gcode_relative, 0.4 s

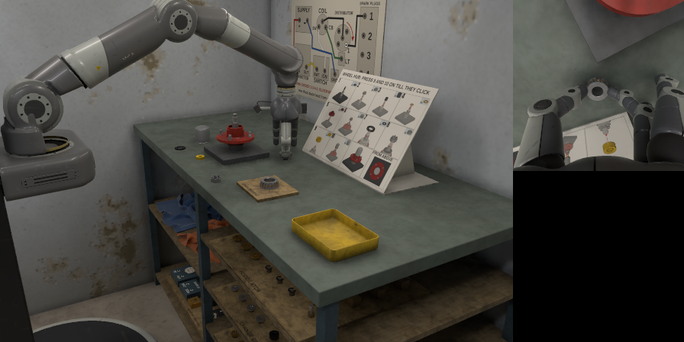R 774 16 28, 0 0 -100, 56 83 0, 34, tips 0 -31 176, 30 103 173, 0 26 178, -30 96 175. Base. Camera -48 -1168 484, 48 80 -35, 85 -52 -1

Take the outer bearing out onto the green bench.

G91 G1 X-0.6 Y0.1 Z0.3 A0.0 B0.0 C0.0 S34.9
M100 (thumb) 0.0 -22.4 6.6
M100 (index) 0.0 1.9 -0.7
M100 (middle) 0.0 33.4 12.9
M100 (ring) 0.0 1.4 -0.2
